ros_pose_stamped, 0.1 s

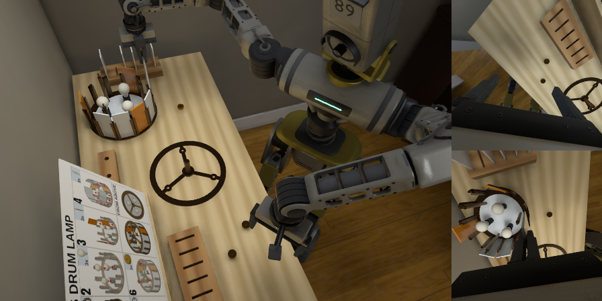R 137 -645 248, 0 0 -100, -80 60 1, 5. L 441 49 247, 0 0 -100, 0 -100 0, 110. Base. Camera 741 76 969, -50 -30 -81, -55 83 4
right_pose: {position: {x: 0.1367, y: -0.6454, z: 0.2482}, orientation: {x: 0.445, y: -0.895, z: -0.003, w: 0.001}}
right_gripper: {position: 0.0045}
left_pose: {position: {x: 0.4406, y: 0.0490, z: 0.2469}, orientation: {x: 1.000, y: 0.000, z: 0.000, w: 0.000}}
left_gripper: {position: 0.1100}
base: {forward: 0.0000, left: 0.0000, turn_left: 0.000}

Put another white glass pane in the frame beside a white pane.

right_pose: {position: {x: 0.1367, y: -0.6453, z: 0.2311}, orientation: {x: 0.446, y: -0.895, z: -0.001, w: 0.001}}
right_gripper: {position: 0.0000}
left_pose: {position: {x: 0.4407, y: 0.0493, z: 0.2469}, orientation: {x: 1.000, y: 0.000, z: 0.000, w: 0.000}}
base: {forward: 0.0001, left: 0.0001, turn_left: 0.000}
